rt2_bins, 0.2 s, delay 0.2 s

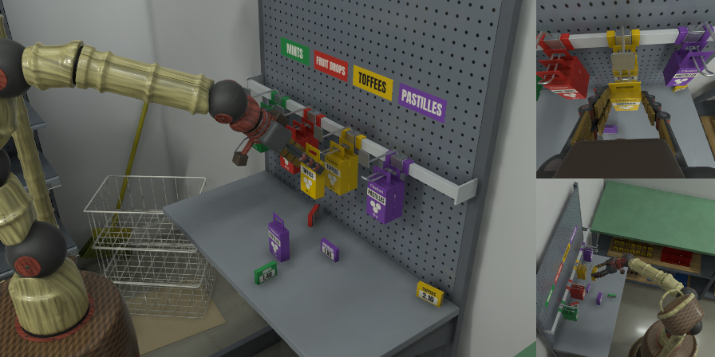R 636 143 300, 57 41 -71, 58 -82 -1, 57. Base. Camera 604 -994 924, -4 86 -51, 100 3 -4

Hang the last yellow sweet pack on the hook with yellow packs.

0 135 133 125 129 127 128 149 128 128 128
